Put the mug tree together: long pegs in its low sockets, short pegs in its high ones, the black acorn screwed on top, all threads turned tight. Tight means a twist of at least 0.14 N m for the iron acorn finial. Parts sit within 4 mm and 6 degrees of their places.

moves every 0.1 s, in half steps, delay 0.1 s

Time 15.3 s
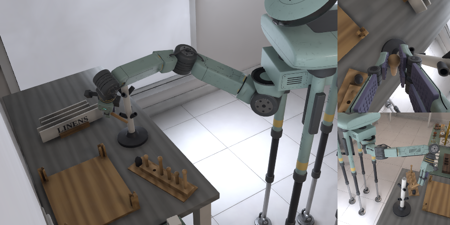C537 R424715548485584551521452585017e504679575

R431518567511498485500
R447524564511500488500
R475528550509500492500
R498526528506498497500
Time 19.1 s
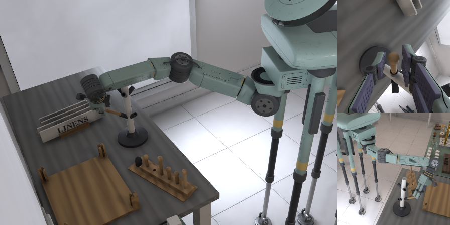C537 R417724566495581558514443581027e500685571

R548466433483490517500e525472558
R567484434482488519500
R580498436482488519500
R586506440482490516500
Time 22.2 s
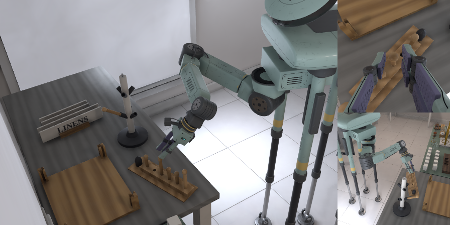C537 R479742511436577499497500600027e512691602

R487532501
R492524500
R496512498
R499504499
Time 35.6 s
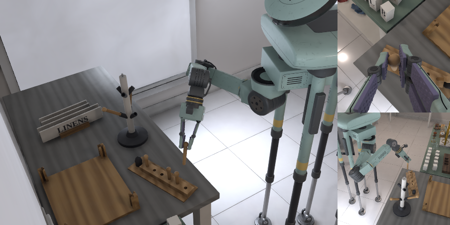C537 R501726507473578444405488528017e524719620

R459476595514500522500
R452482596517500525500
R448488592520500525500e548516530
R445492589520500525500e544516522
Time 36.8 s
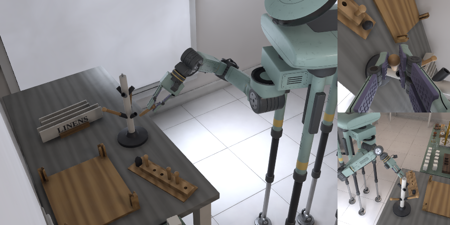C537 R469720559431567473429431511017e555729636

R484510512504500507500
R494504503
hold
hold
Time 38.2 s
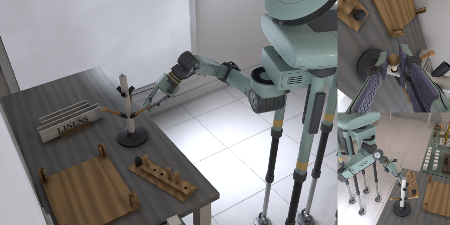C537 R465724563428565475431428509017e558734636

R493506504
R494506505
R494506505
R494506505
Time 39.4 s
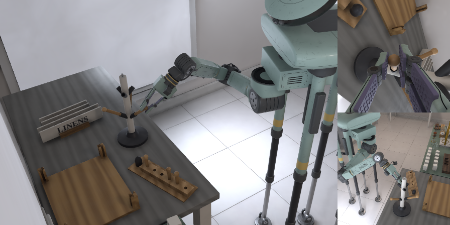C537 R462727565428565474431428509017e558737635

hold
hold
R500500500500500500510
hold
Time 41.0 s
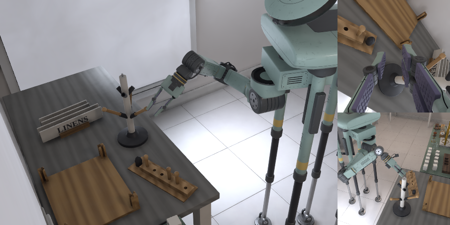C537 R471721551432564466427443539027e553733635

R493534447467516487500
R491538451468516488500
R491542454468514488500
R490546456467514487500
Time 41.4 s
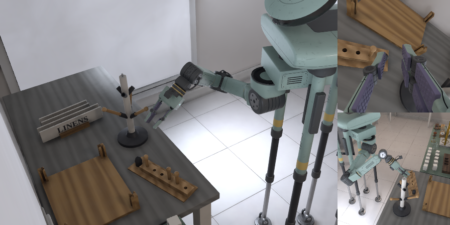C537 R469729540433562458429462559027e548742630

R488548460467516487500
R488548462468516488500
R488550465468516488500
R487550471471514488500
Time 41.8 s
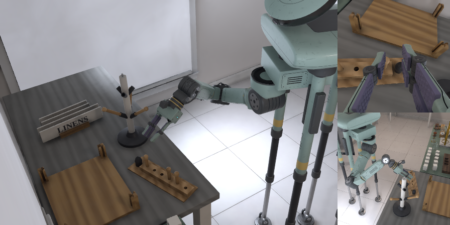C537 R467739532433557451434485573027e547756623

R487546479476510492500
R491532487485506495500
hold
hold
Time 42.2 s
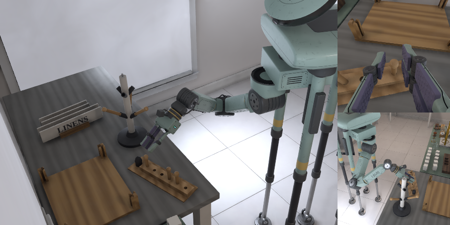C537 R465747527433553447438500579027e551769616

R493518498
R488538492
R485546489501502499500
R485540489
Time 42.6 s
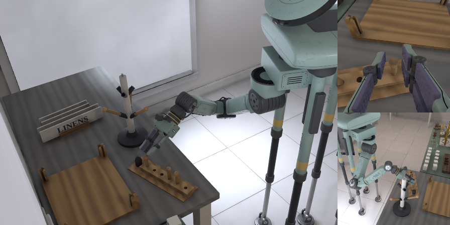C537 R463752526433553448438500579027e552771614

R489530491500500500500
R492524494
R496514498
R499504499
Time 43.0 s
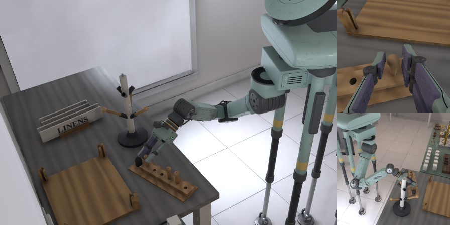C537 R460759525433553448439500579027e554775612

hold
hold
R500500500500500500487
hold
hold
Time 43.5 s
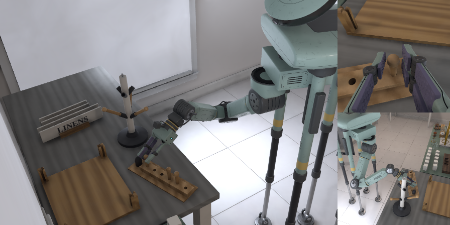C537 R460759525433553448439500579025e554775612

hold
hold
hold
R500494500
R500468500
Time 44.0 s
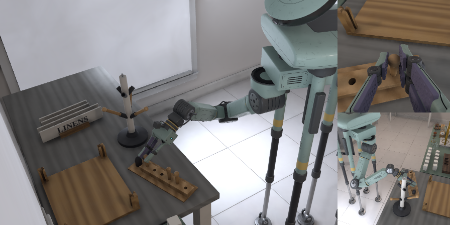C537 R460759525433553448439500579017e554775612

R499438501499502499500
R487418509498506491500
R473408518497512484500
R462406526494516478500
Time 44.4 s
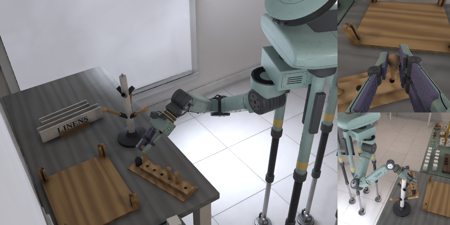C537 R458745526434556450441504581017e545767614

R457412533494518478500
R451414541494518478500
R448418544494518478500
R446418548494518476500
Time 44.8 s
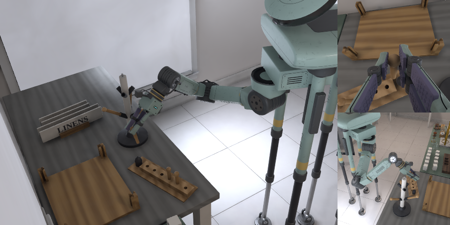C537 R449726534438564455454516587017e530747617

R447420552494520476500
R447424558494520478500
R449432559494518478500
R447434566494518478500
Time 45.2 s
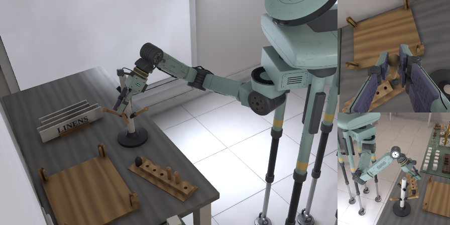C537 R438709545445573460470527591017e521727616

R446436572496518477500
R448444576496518477500
R450452579495518480500
R454462587495518480500
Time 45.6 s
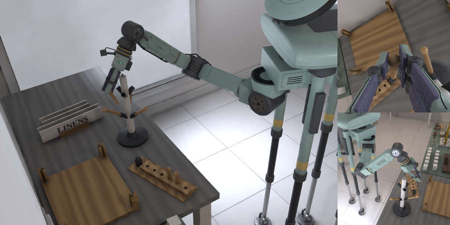C537 R427696561454581463487535593017e516710612

R455470597496520477500
R462486601496520477500
R469504600498518480500
R485522591498518483500
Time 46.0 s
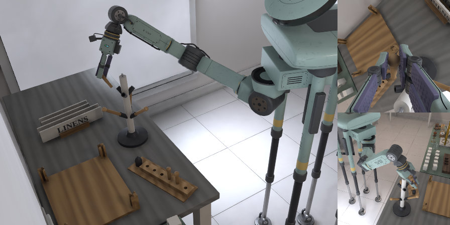C537 R418690581463586464506540591017e513694604

R502536574498516483500
R513540542499510487500
R518534514499506493500
R513520499e503530519
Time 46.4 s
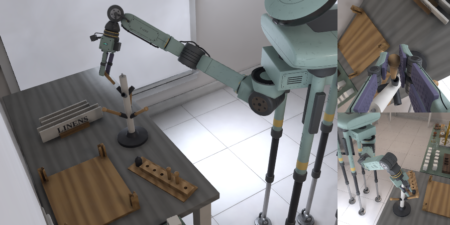C537 R419697593469589466518541589017e513690603

hold
R501502499
hold
hold
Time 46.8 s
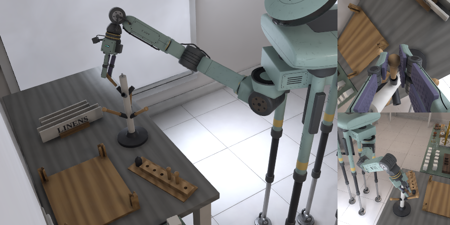C537 R420699593470589466519541589017e513695605

hold
R501502499501500499500
R504504496501498499500e505496506
R506506495e511500512
R507506496e509504513
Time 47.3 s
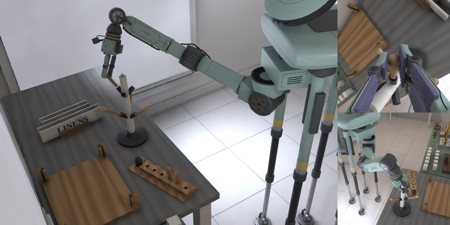C537 R421699593470589466519540590017e514694606

R506508495e508508512
R506508495
R507506496
R509506495e512504513
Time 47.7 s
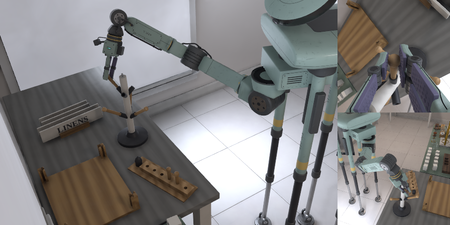C537 R422701592470589466519540590017e516696609

R507506493e511500512
R507506496e511500512
R506506495
R507508496
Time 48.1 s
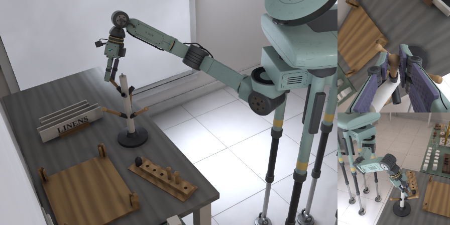C537 R424702590470589466519540590017e518696611

R507508496
R507506496
R504504496
hold
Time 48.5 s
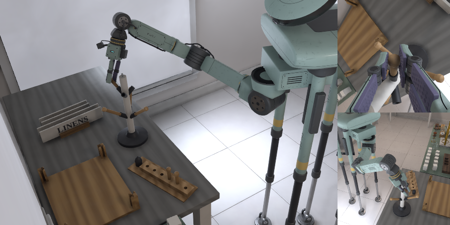C537 R425704590470589466519540590017e519698613

hold
R501502499500500500510
hold
hold
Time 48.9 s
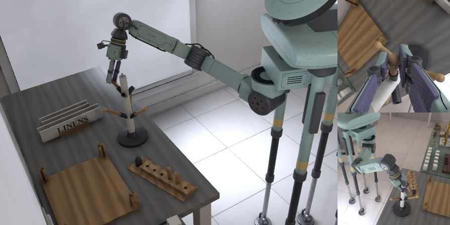C537 R426704589470589466519540590019e519698613

hold
hold
hold
R495486507
R490462519
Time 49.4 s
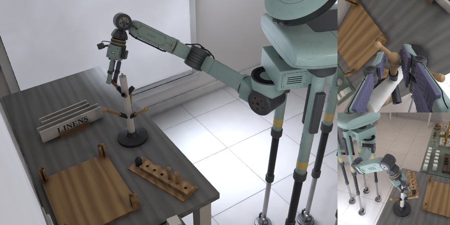C537 R426704589470589466519540590027e519699614

R488440508505500503500
R487428477512502508500
R496440442518502514500
R512464417519502515500
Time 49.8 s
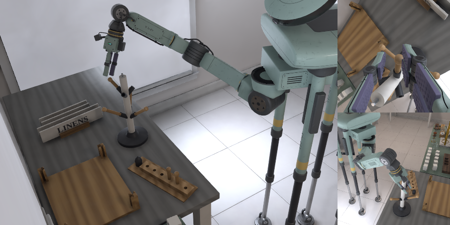C537 R423693589468590470518537591027e517689608

R526486407518504514500
R537502403516504512500
R544514405513502512500
R547524412512500511500e505516512
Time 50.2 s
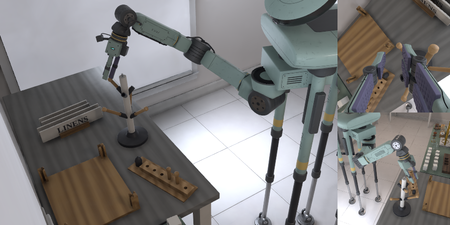C537 R428688570458589483517526595027e519688610

R554530414512500511500e502516509
R557536417512502511500e501508504
R558540421512502508500e499506501
R561544424512502508500
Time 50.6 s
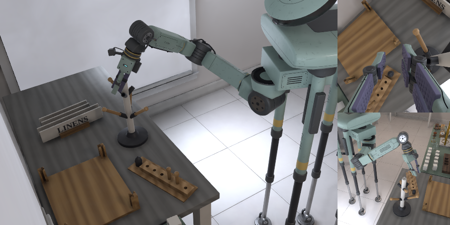C537 R439694552450586493516518597027e521691612

R562548428509500508500
R562550434509500508500
R563550436510500505500e496478487
R565554434510502505500e500460482
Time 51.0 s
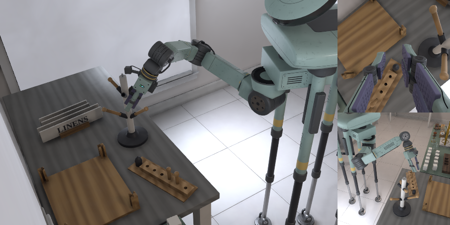C537 R452704536444583500517511598027e520691611

R564556437507502505500e491470475
R564558443507500505500
R565562444507500505500
R565564444505500503500
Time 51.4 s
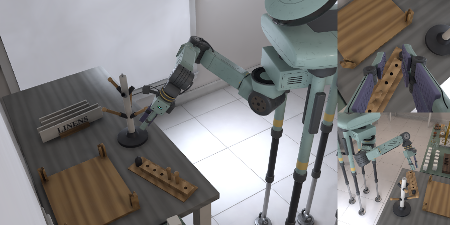C537 R466716522440580507517505598027e518685606

R565566447504500502500
R562568450504500502500
R558570454504500502500
R555572459504500502500
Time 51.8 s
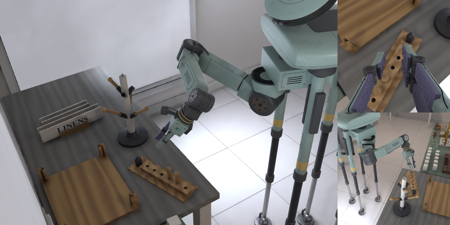C537 R480731511438578510518502598027e510683595

R538564471
R519554483500500500500
R506540492
hold
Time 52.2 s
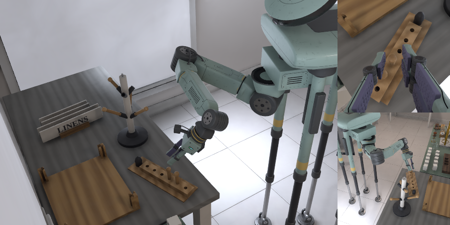C537 R488744504436576512518500598027e504685584

hold
hold
R500500500
hold
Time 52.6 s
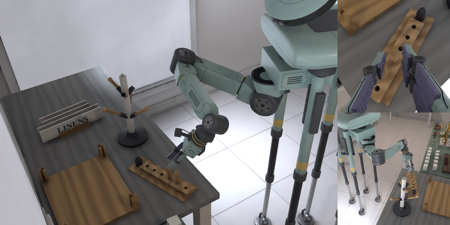C537 R488747504437577511518500598027e503686583

hold
R499500499
hold
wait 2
R493520501
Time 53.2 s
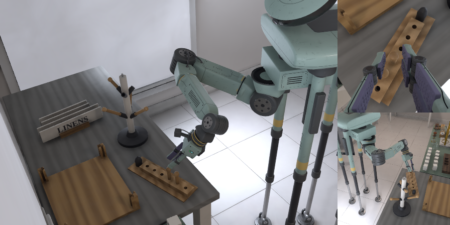C537 R488747504437577511518500598027e503686583

R486538502
R481546503
R483540505
R487534504
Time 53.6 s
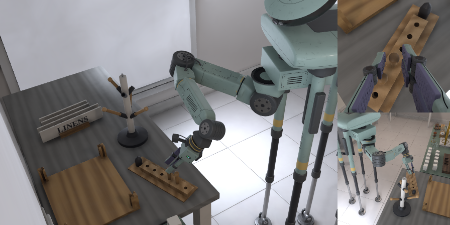C537 R485754504437577511518500598027e502689583

R490522501
R494512500
hold
hold
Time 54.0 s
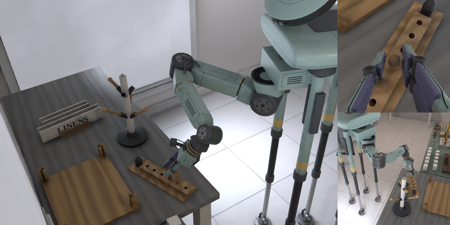C537 R483759504437577511518500598027e502692583

hold
R500500500500500500487
hold
hold
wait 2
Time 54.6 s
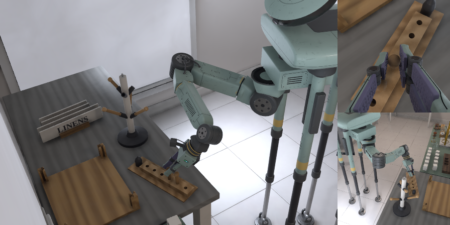C537 R483759505437577511518500598018e502692583

hold
R500484500
R500456500
R494430505507500499500
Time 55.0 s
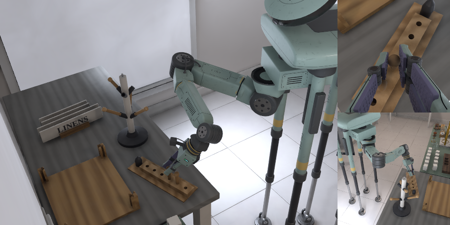C537 R483756505437577511518500598017e502692584

R481416515516498497500
R466414525523496496500
R453420537527494497500
R445426544530494497500
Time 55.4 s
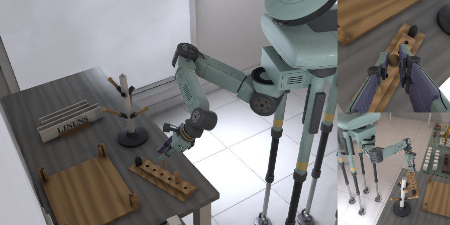C537 R478738509439576519515487598017e506682586

R442430546531494496500
R442434549530494495500
R440434553530494497500
R440434556530494497500
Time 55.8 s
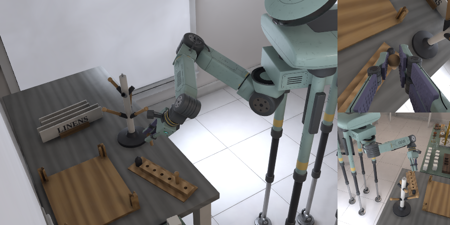C537 R466723519440573533510465593017e512673588

R440436556530494497500e517478504
R442438558530496497500e504500507
R441438560530494497500e504500507
R443442562530494497500
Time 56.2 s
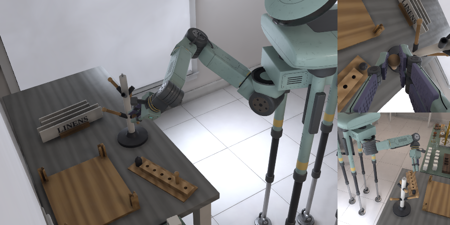C537 R453710532441566546505446584017e515669590

R444444566530494497500e512490508
R451454565529494496500e505506514
R458468567526496496500e509504519
R473486557520496498500
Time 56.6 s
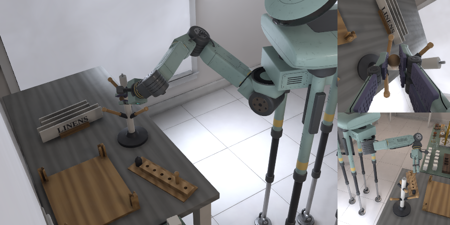C537 R442699546441557557499429571017e517668592

R488502543513496499500
R494510527
R498508510503500500500
hold
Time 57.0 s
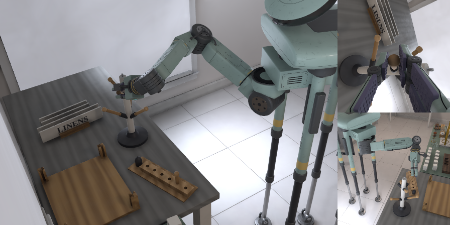C537 R439699554440553560497424565017e520668596

R501500499
hold
R500502503
R501502504497500500500
R503504506
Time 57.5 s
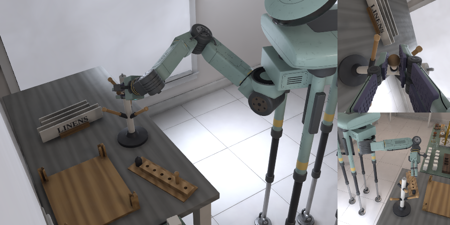C537 R439699554440553561498423564017e520668596

R501506507
R501506507
R501506507
R501506507
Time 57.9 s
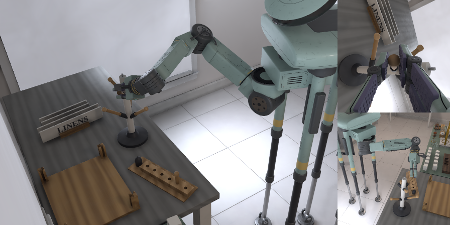C537 R439700556440553560498424565017e520668597

R500506508
R500506508
R501506507
R501508507
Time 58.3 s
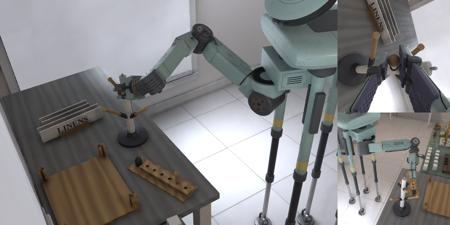C537 R439701557440553560498424565017e521669599

R501508507
R501506507
R500506506
R500506506
